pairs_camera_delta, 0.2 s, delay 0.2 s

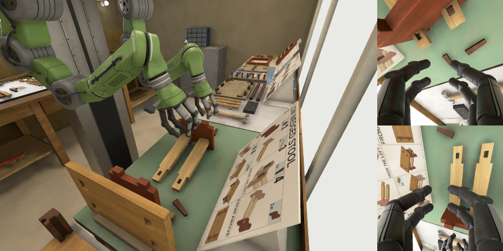R -12 14 528, 40 82 40, -78 9 62, 26, tips 19 -21 146, 18 21 147, -18 21 147, -18 -21 147. L 89 -55 763, 30 84 44, -42 -30 86, 34, tips 19 25 146, 18 -25 146, -18 -25 147, -18 25 147. Base. Camera 485, -4 -85 -52

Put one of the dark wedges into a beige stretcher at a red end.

R: position x=+0 y=+0 z=+0 grip=+1 thumb thumb_x=+0 thumb_y=+0 thumb_z=+0 index index_x=+0 index_y=+0 index_z=+0 middle middle_x=+0 middle_y=+0 middle_z=+0 ring ring_x=+0 ring_y=+0 ring_z=+0 | L: position x=+26 y=+11 z=+37 rotation rx=+1.7 ry=-16.7 rz=-5.8 grip=+1 thumb thumb_x=+0 thumb_y=+0 thumb_z=+0 index index_x=+0 index_y=-1 index_z=+0 middle middle_x=+0 middle_y=-1 middle_z=+0 ring ring_x=+0 ring_y=+1 ring_z=+0
